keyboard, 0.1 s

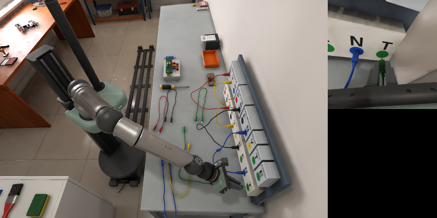R 227 810 206, 81 54 -22, -3 -34 -94, 11. Base. Camera 1710, -8 79 61, 99 10 0

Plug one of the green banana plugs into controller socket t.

> d3 x11
